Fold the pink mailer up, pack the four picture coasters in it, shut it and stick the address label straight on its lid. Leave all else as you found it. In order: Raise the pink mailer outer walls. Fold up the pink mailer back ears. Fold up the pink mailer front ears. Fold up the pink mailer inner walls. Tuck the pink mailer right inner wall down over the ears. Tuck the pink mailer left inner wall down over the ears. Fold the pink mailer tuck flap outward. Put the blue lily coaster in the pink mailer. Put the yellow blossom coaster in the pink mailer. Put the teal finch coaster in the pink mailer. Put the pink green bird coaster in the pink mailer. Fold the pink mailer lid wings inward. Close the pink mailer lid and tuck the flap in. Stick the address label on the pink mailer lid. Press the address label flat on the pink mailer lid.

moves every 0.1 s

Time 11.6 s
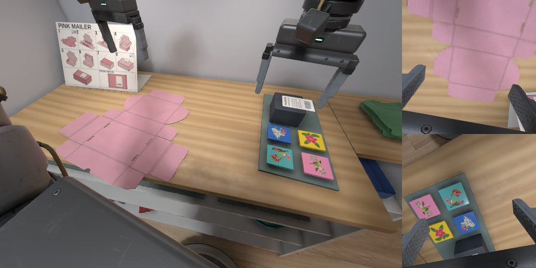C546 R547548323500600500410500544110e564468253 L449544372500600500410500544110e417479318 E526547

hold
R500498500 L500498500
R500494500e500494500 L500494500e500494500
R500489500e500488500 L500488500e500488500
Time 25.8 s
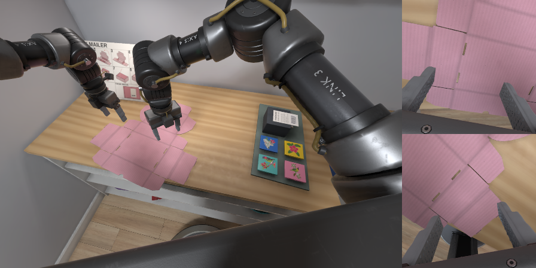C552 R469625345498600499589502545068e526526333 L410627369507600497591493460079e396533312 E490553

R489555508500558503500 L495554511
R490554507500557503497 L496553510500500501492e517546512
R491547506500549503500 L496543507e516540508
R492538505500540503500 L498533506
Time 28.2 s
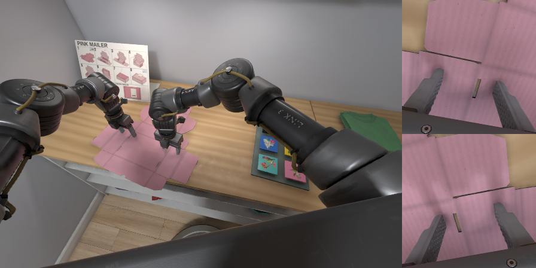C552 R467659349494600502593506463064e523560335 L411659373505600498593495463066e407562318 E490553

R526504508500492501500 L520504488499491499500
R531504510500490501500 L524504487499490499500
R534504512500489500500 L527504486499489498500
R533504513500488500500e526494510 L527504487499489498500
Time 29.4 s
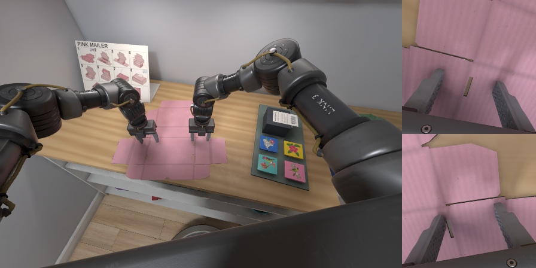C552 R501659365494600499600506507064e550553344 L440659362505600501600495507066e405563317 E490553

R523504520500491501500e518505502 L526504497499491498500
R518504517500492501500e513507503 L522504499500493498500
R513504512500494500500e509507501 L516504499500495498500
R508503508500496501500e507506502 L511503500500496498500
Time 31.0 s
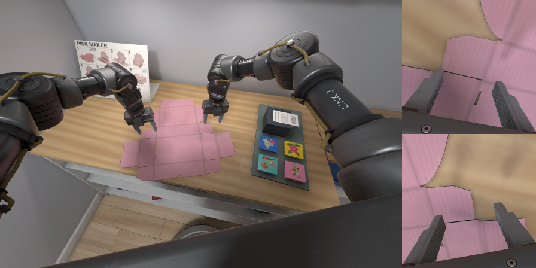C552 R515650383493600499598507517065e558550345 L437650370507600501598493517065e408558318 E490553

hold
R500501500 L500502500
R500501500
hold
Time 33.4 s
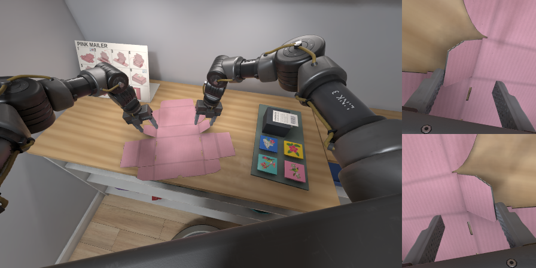C552 R503646380477597498597523511066e562552346 L440646372523597504597477512060e403559317 E490553

R469491496498499514481 L532492504501501485483
R466502495498499513500 L533503504500501487500
R469512496497499511491 L531513504500501488492
R472520496497499510500 L528521504500500490500
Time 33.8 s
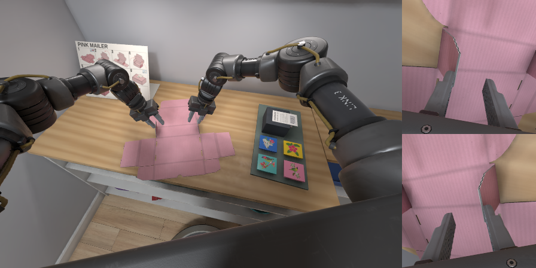C552 R491642379462593496592538511038e562552346 L453642374537593505592463510039e402559317 E490553

R477525497497500509500 L521526503500500491500
R478524499498500508500 L521523505501500492500
R482517498500500507500 L519516502502500493500
R487515496500500505500 L514514499501500495500
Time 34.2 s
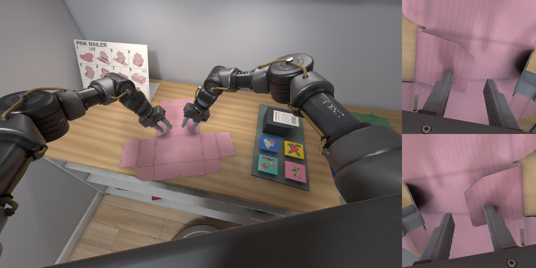C552 R484651376454589494588546511041e560561344 L460651373545589505588454510041e405567315 E490553

R492513497 L508513499501500497500
R496510500500500502500 L504511502500500498500
R498508500500500502500 L502509501500500498500
R499505500 L502505501
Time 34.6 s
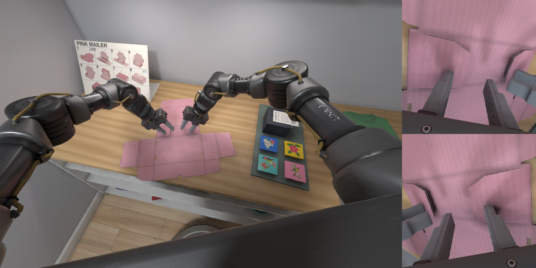C552 R482655376452587494587549510040e559566343 L462655374548588506587452510041e407571315 E490553

R499502500 L502503500
R499492500 L501492500
R499478500 L501479500
R500464500500500499500e507471503 L500464500500500500500
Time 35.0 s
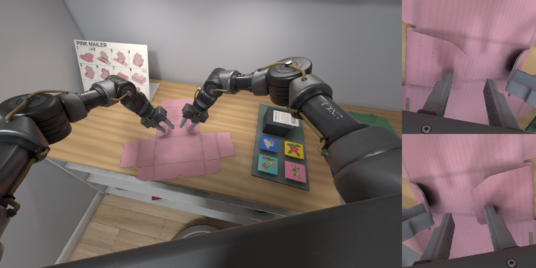C552 R482649376452587494587549510041e560563343 L462649373548587506587452510041e406569315 E490553

R504458495500500497506 L498458495500500503505
R514465482501500493500 L492465479499500507500
R524478467501500489512 L485478462498500511512
R532491457502500486500 L479491450498500514500e468483486
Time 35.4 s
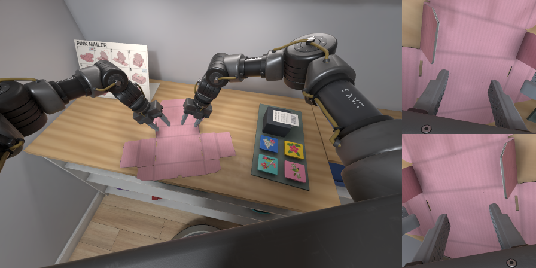C552 R488637367462592496592539511053e566550345 L458637363538592505592462511053e397559313 E490553

R534499453502500485505 L477498446498500515505
R535507453501500486500 L476507445498500514500
R536513454501500487504 L476513446498500513503
R536519456501499489500e506501499 L477519448498500511500
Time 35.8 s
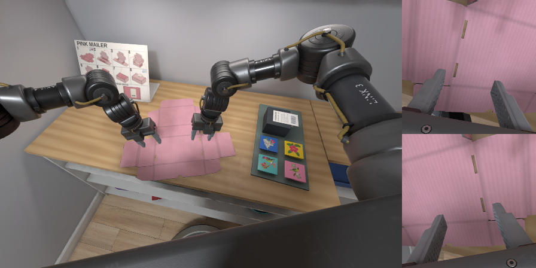C552 R503640349479598498597521511062e572546344 L449640342520598503597480512061e387556308 E490553

R535522457500499490503e506503500 L477523450498500510504
R533525459500500491500 L478526452498500509500
R529526463500500492500 L480526458498501508500e491508493
R520530474500500494500 L487530470e497511496
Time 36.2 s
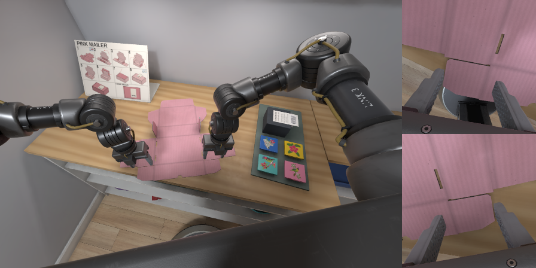C552 R515650333491600499599509512065e573549344 L440650324508600501599492511065e382561304 E490553

R510531487 L494531485499500503500
R502528495500500498500 L499528494
R500521499500500499500 L501521499
R499511500 L501511501
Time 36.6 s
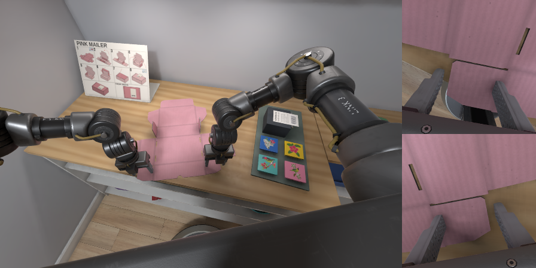C552 R517660331493600499599507512064e571558344 L439660321506600501599494512065e382567304 E490553

hold
hold
R495504499 L504504501
R491503498 L507504501
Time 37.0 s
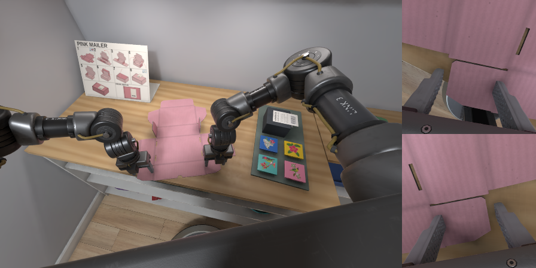C552 R516660331495600500599505512066e570558345 L439660322504600501599496512066e383567305 E490553

R490502498 L509503502
R490501498 L509502502
R493498499 L506498502
R495493500 L506494501
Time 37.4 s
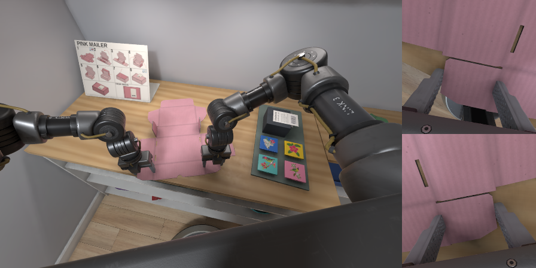C552 R514660330495600499599505512066e568558344 L441660322505600500599495512066e385567306 E490553

R496488500500501504500 L505488501501501496500
R494483499499501506500 L507484501501501494500
R491480498499500509500 L509480501501500491500
R487478499499500511500 L512478501501500489500
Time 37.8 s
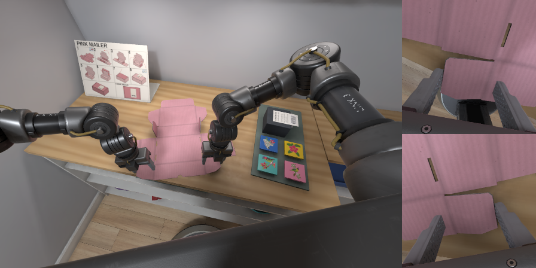C552 R513653330488599499599512511067e572555344 L442653322512599501599488512067e382564304 E490553

R481479498499500513500 L518478502502500487500
R476481498498500515490 L524481503502500485490
R471484497498500516500 L528485504502500485500
R466490496498499516484e509508498 L531491504501501485480
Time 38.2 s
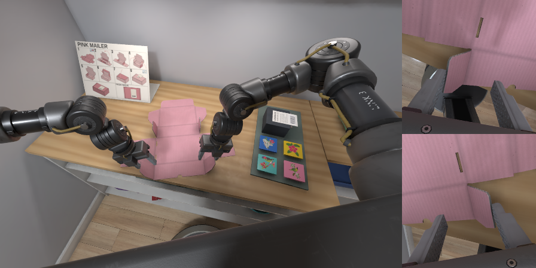C552 R507644331474596498596526511053e579552345 L448644324525597504596475511053e376561302 E490553

R465501496497499514500e503515499 L534501505501501485500
R467511497497499512491e498523499 L532512504500501487491
R471520497497500511500e500528499 L528521504500500489500
R477525498498500509500e499531498 L523526503500500490500
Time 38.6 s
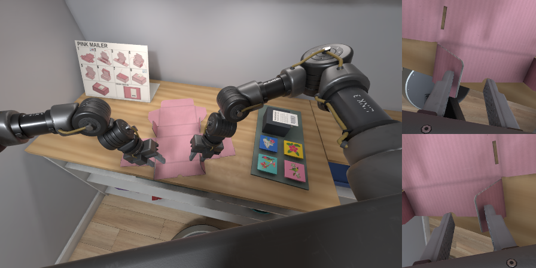C552 R495646328461592495591539510041e578555344 L460646324538592504592461511041e378565301 E490553

R477521499499500509500 L522522504501500491500
R481516498500500507500 L519515502502500493500
R487515496500500505500 L514515499502500495500
R492513498500500504500 L509514500501500496500
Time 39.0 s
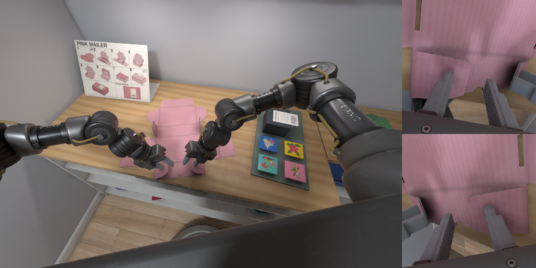C552 R488653328454588495588547510041e577566343 L467653325546588505588453510041e379574300 E490553

R496510500 L504511502
R498508501499500502500 L502508502500500498500
R499505500 L501505500
R499502500 L501503500
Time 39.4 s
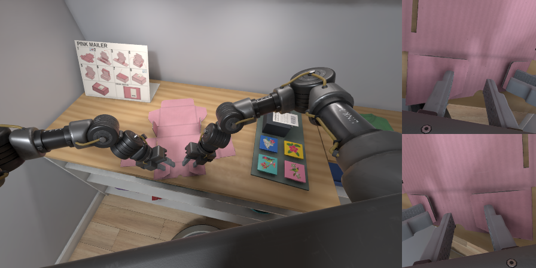C552 R488655328452587494587549510040e577569342 L467655326548588506587452510040e379577299 E490553

R499492500 L501492500
R499478500 L501479500e497483504
R500464500500500500500 L500465500500500501500
R504460501501500498506 L496460500500500503506
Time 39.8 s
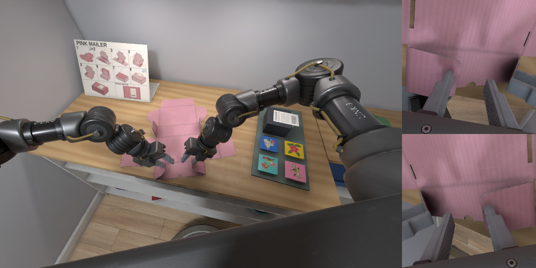C552 R488645327452587494587548510040e578563342 L468645325547588506587452510041e379571300 E490553

R516466513501500494500e503460503 L482466509499500506500
R529478526501500490514 L465478519498500510512
R538490536501501487500 L454489526498500512500
R541498538501500486509 L451497528498500513509
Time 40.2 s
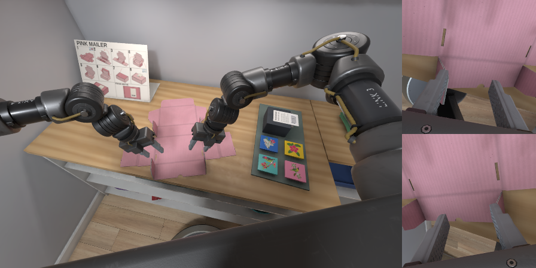C552 R500636338465593496593535510061e581549343 L453636333535594504593465511061e378559301 E490553

R545505539501500486500 L448505527498500513500
R546510535502500487508 L448510524499500513508
R546517532502500488500 L448517520499500513500
R545522529502500488507e503500500 L449523518499500513507e504498504
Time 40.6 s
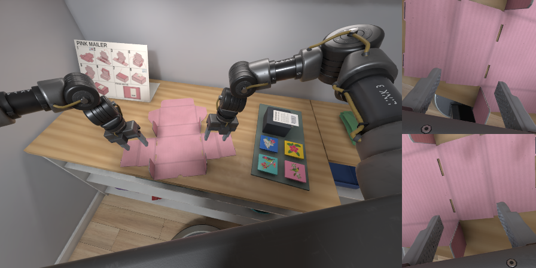C552 R518641353482598498598518511078e584545342 L432641342518598502598482511078e377555302 E490553

R542527525501500489500e498506500 L453528515499500511500
R536529521501500490500e497511501 L460530512499500510500
R524532514501500493500e495517502 L473532507499500507500
R511531507e494518501 L488531504
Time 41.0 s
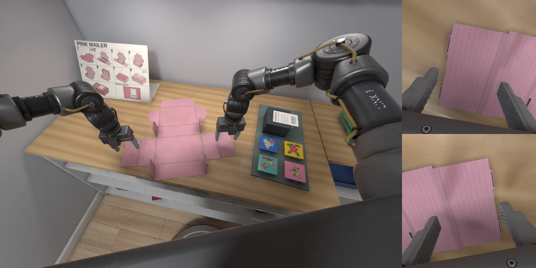C552 R531654360493600499599507511079e584549343 L418654347506600500599494511079e380558303 E490553

R503527502 L497528501
R500520500 L501520501
R499510500 L501510500
R499504499 L501505500501500500500
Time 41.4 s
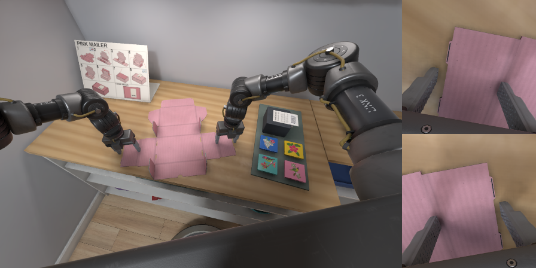C552 R531660361494600500599506511079e582554344 L418660348505600501599495511079e381562305 E490553

hold
hold
R496504500 L505504501
R493503500 L510503503
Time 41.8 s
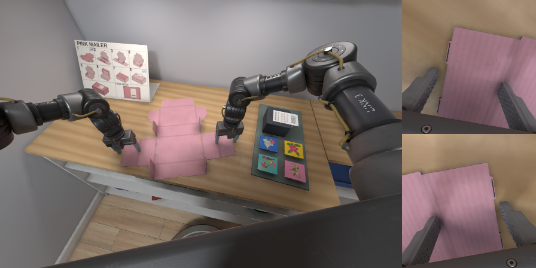C552 R531660361495600500599505511080e581554344 L418660348504600501599496512080e382562305 E490553

R491502500 L512503503
R491501500 L512502503
R493498500 L509498502
R495493500 L506494502
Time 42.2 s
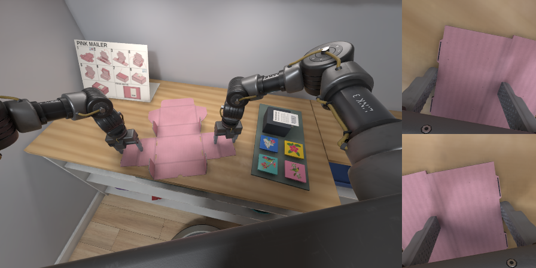C552 R530659360495600499599505511080e580554343 L421659348504600500599496512080e384562305 E490553

R494488500500500503500 L506488501500501496500
R492483498500500504500 L508484500
R489480498500500504500 L511480501501500496500
R486478498500500504500 L515479502501500496500
